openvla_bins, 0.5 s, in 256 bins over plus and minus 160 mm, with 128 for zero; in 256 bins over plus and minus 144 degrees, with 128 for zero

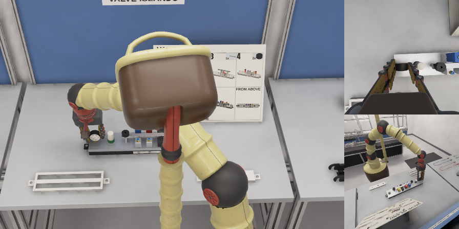R -278 73 1764, 2 46 89, 100 -5 1, 38. Base. Camera 1386, 1 -70 -72

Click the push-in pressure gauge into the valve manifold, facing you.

129 129 128 128 128 128 103 128 128 128
